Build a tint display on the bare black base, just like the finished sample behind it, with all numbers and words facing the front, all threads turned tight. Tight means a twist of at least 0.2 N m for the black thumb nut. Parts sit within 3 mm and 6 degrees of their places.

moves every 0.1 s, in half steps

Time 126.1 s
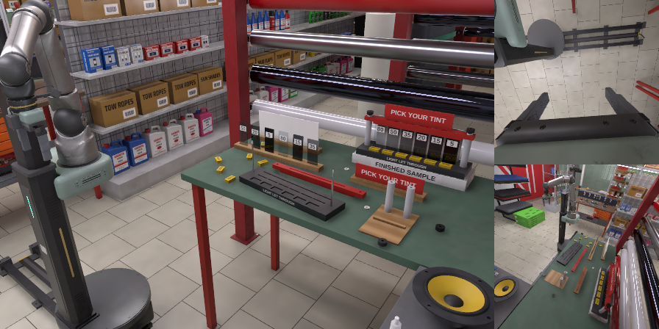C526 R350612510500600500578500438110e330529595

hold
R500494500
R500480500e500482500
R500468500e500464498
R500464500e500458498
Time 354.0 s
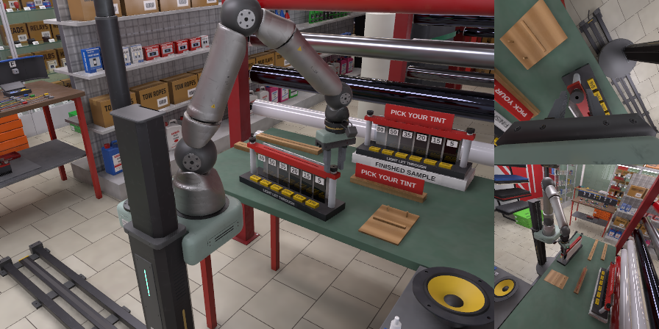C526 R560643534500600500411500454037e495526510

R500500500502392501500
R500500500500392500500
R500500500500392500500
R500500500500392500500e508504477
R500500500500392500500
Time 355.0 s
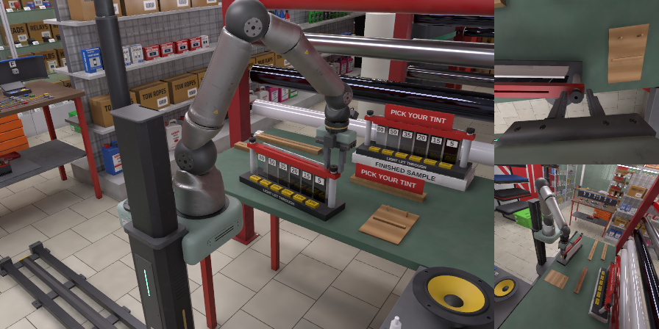C526 R560643534500600499583500444037e498528499

R499500502500392500500
R500500500500392500500e513512465
R500500500500392500500
R500502500500392500500
R500502500499392502500
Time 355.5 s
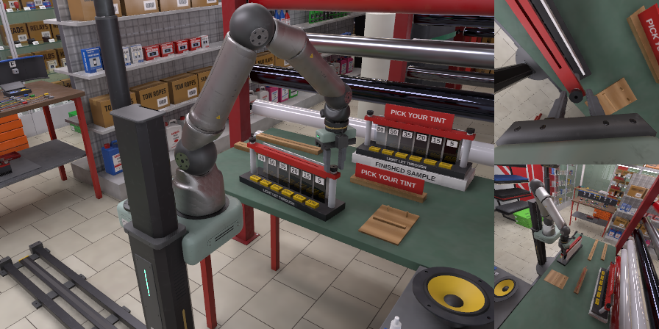C526 R560643534500600500595500532037e501531490

R500500500500392500500e518522452
R500500500500394500500
R498500499500394500500
R500500500500392500500
R501500498502394501500
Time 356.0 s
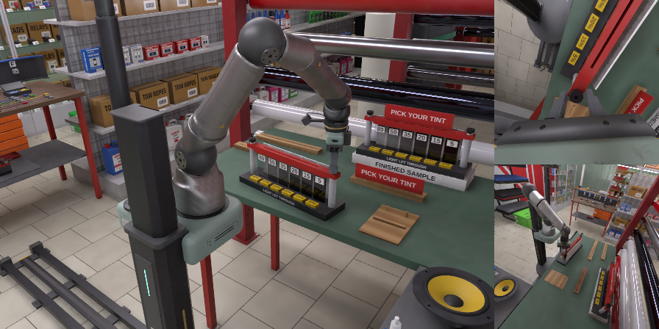C526 R560643534501600500511500599037e506538478

R500500500502414501500e522536455
R500500500500440500464
R500500500500468500500
hold
hold
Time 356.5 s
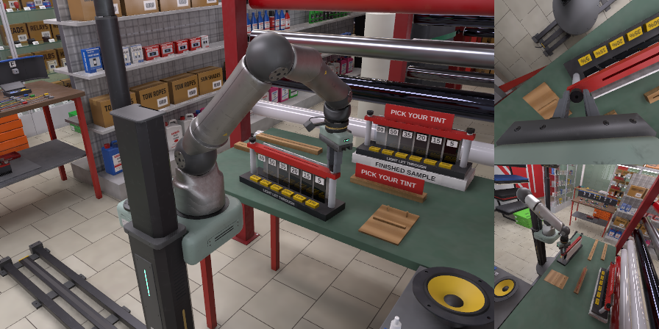C526 R560643534500600500463500593025e510544471

R500500500500504500500
R500500500500524500500
R500502500500548500500
R500502500500576500500
R500502500500598500500
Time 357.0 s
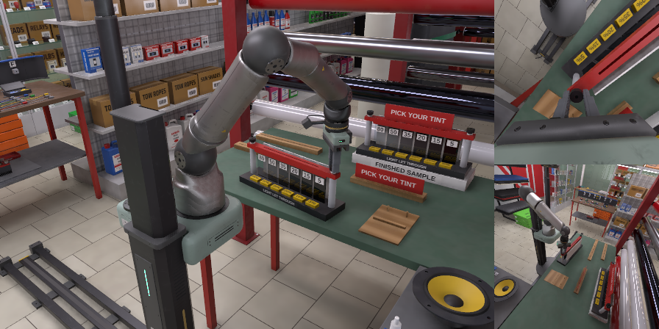C526 R560643534500600500497500600025e508540475

R500502500500606500500
R500502500500608500500e482472548
R500500500498608499500
R500500500499608502500
R500500500499608502500
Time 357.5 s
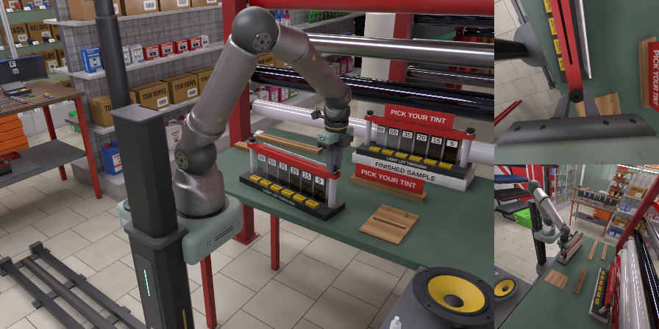C526 R560643534500600500584500555025e502532489

R502500501498608499500e487486539
R502500501497608501500
R502500501500608500500
R502500501500608500500
R502500501500608500500
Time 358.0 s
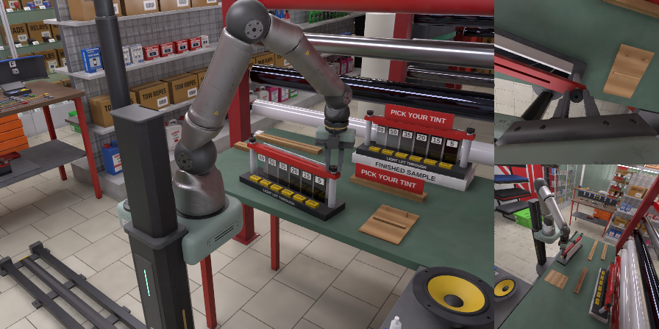C526 R560643534500600499590500456025e499528499

R502500501500608500500e493496522
R502500501500608500500
R502500501500608500500
R502500501500608500500
R502500501500608500500
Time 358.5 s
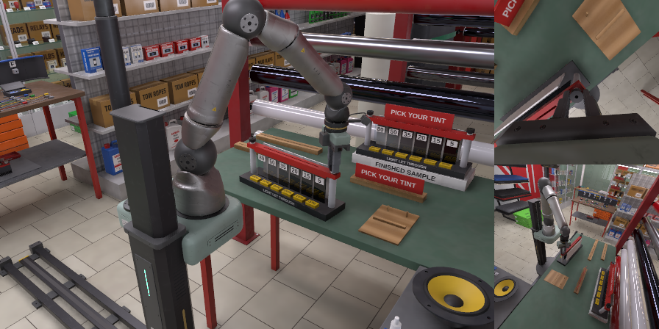C526 R560643534499600500509500400025e496527505

R503500499500608500500
R503500499500608500500e499498513
R503500499500608500500
R503500499500608500500
R503500499500608500500
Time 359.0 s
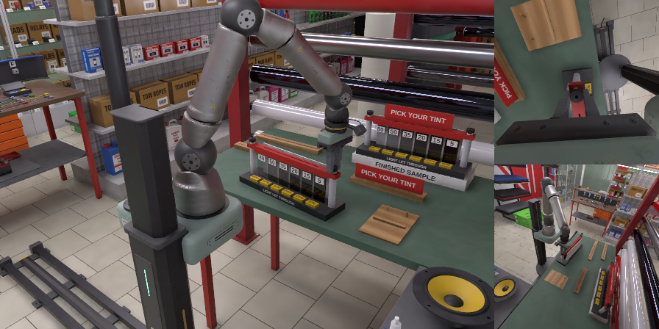C526 R560643535500600501419500441025e495526510

R503500499500608500500
R503500499499608502500e498500511
R503500499499608502500
R501500498500606500500
R501500498500586500500
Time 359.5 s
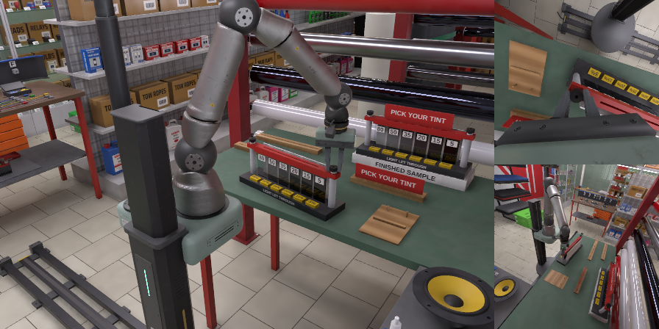C526 R560643535500600501407500538025e494526514

R501500498500562500500
R501500498500532500500
R501500498499510502500
hold
hold
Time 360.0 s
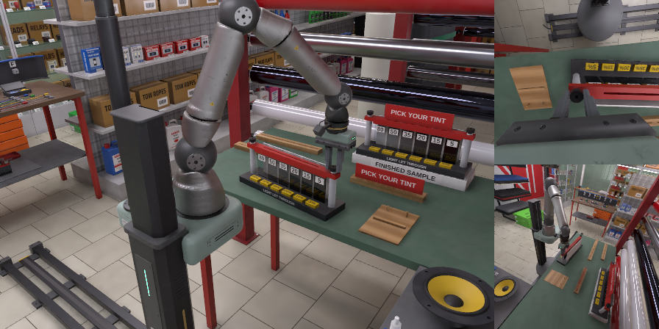C526 R560643535500600500422500563025e494526515

R501500498500498500511
hold
R500500500
R499500502500500500500
R500500500500496500500
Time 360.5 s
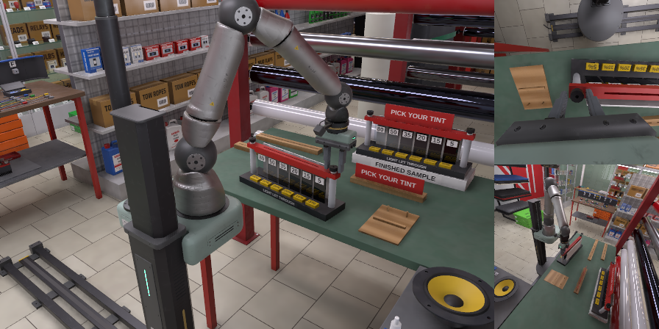C526 R560643534500600500422500563036e493526515

R500500500500476500500
R500500500500450500500
R500500500500420500500e505500484
R500500500500396500500
R500500500500388500500
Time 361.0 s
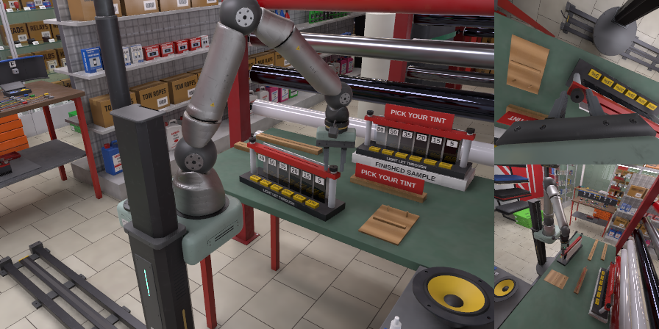C526 R560643534500600500400500510036e494526513

R499500502500386500500
R498500499500384500500
R499500497500384500500e507504478
R500500500500386500500
R500500500500386500500
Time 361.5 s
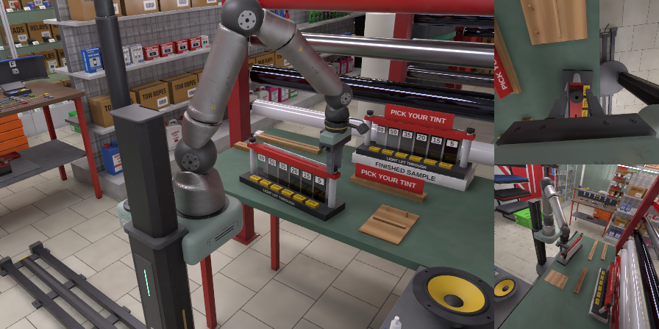C526 R560643534500600500445500416036e495527508

R499500502499384502500
R500500500499384502500
R500500500500386500500e509506475
R500500500502386501500
R501500498502386501500
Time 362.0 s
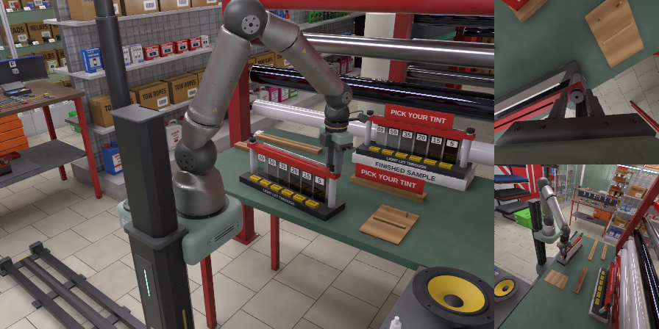C526 R560643534500600499539500408036e497528502

R500500500500386500500
R500500500500386500500e509508470
R500500500500386500500
R501502498500384500500
R499500502500384500500e515512462
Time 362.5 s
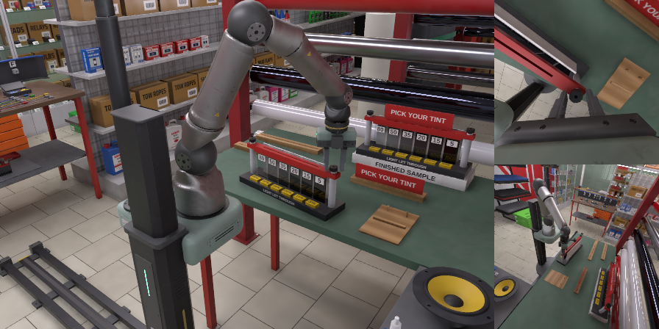C526 R560643534500600499600500492036e500530495

R500500500500386500500
R501500498500386500500
R499500502500384500500e518524452
R500500500502388501500
R501500498502410501500
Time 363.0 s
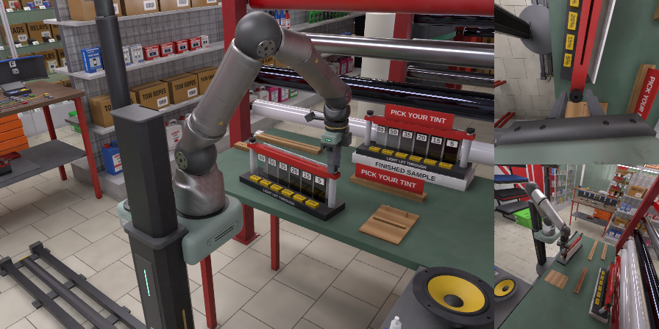C526 R560643534500600500544500590036e505535482

R500500500500436500494
R499502502500466500500
R500502500500490500494
hold
R500500500500500500494
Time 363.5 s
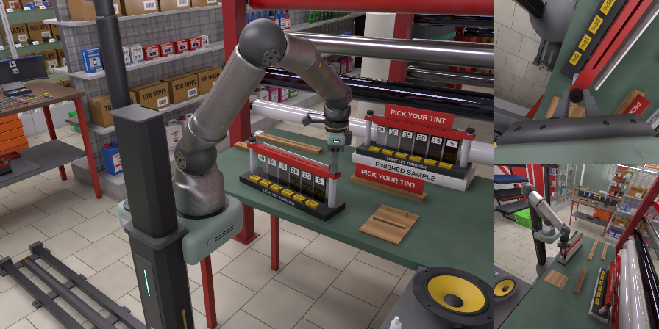C526 R560643534500600500515500599025e506538478

hold
R500500500500504500494
R500500500500524500500
R500500500500550500500
R500500500500578500500
R500500500498600499500
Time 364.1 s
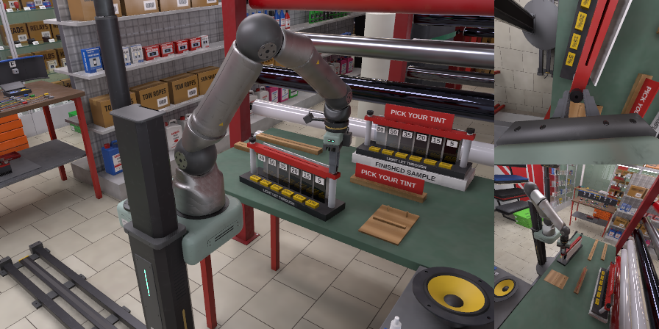C526 R560643534500600500549500587025e504535483

R500500500498610499500e484478544
R500500500500610500500
R500500500500610500500
R502500501500612500500
R502500501500612500500
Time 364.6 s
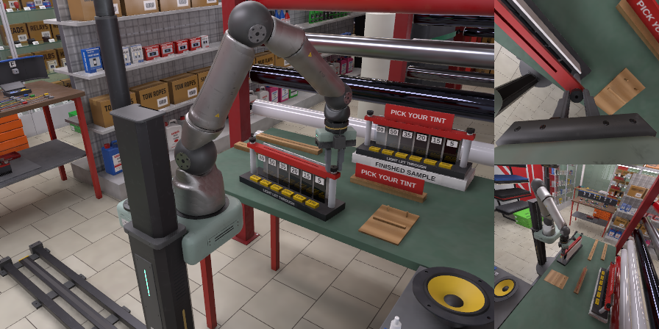C526 R560643534500600500599500512025e500530495

R502500501498612499500e491492530
R502500501498612499500
R502500501500612500500
R502500501500610500500
R502498501500610500500
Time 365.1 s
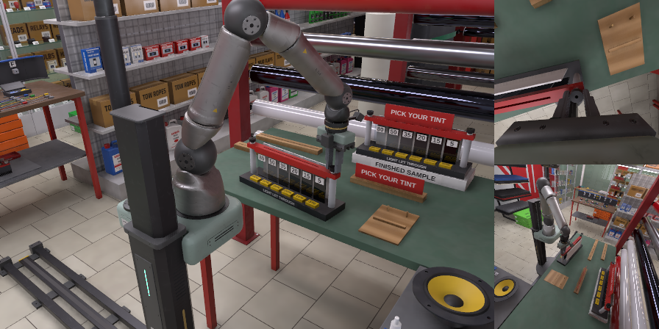C526 R560643534499600499559500419025e497527503

R502498501500612500500
R502498501500612500500e495498516
R500500500498610499500
R500500500498612499504
R500500500500612500500
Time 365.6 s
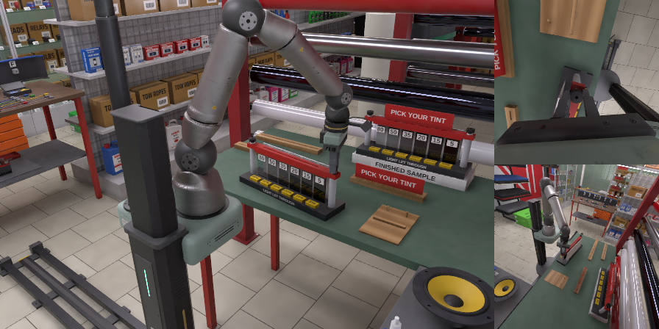C526 R560643534499600500460500409024e496527508

R500500500500610500500
R502500501500592500500
R501500503500566500504
R501500503500536500500
hold
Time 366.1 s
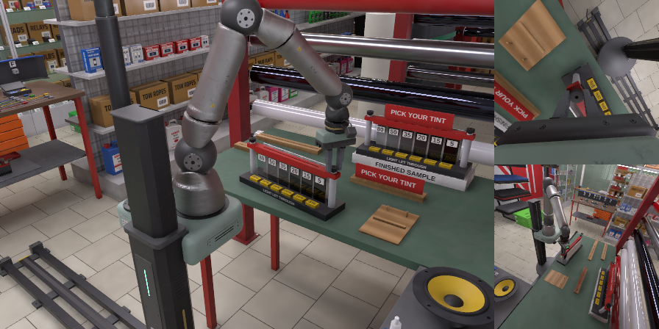C526 R560643534499600500406499467025e495526512

hold
hold
hold
R502500501501522498500e499500494
R502500501501546498500
R502500501500572500500
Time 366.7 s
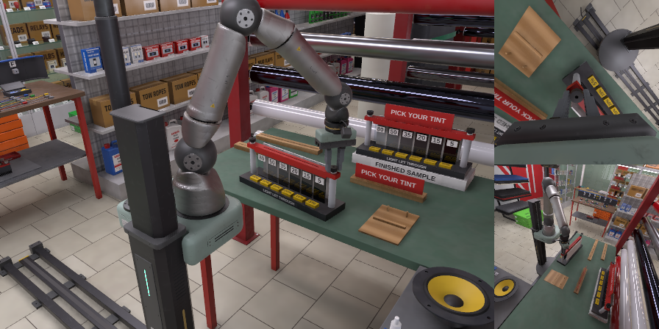C526 R560643534500600501402500479025e494526512

R502500501500588500500
R503500499498580499500
R501500498498562499500
R502500501500534500500
hold
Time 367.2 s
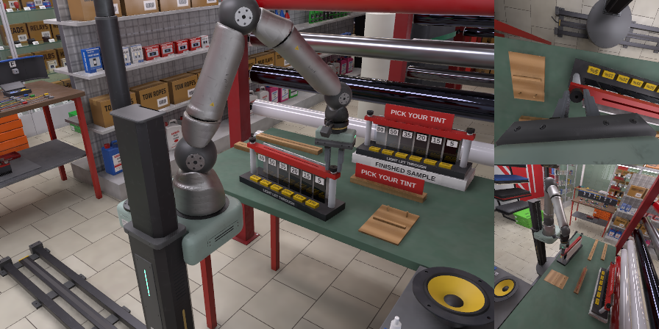C526 R560643535500600500410500543025e494526515

R501500498
hold
R501500498500500500511
hold
hold
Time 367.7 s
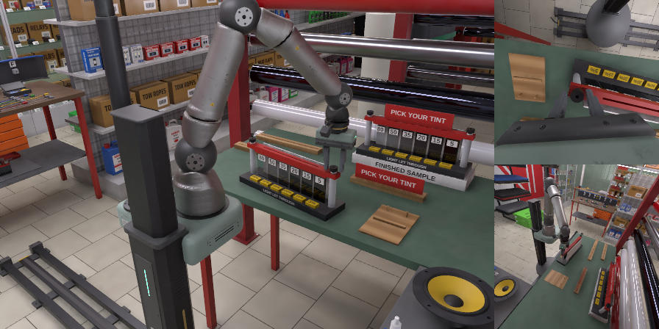C526 R560643534500600500410500544036e494526515

hold
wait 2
R499478502500498500500
R504458505500496500492
R522452514501484498500
R546462529503470499500
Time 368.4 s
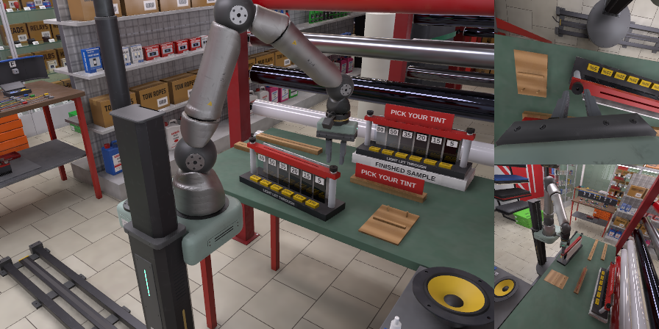C526 R562636536501600501408500539028e491525514

R574492547504452500500e564524500
R594524560507436500500e597542500
R601546564510424499500e612560503
R597554567510416499500e616574505
R597558567509414501500e616588505
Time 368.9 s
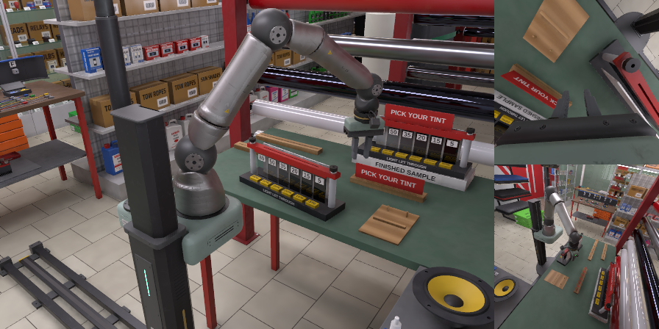C526 R586642551498600507402499478028e516538515

R598562565508416503500e614602511
R597560564508426503500e605614522
R589556561506436502500e591620532
R568546546503456502500
R546530529502476501500
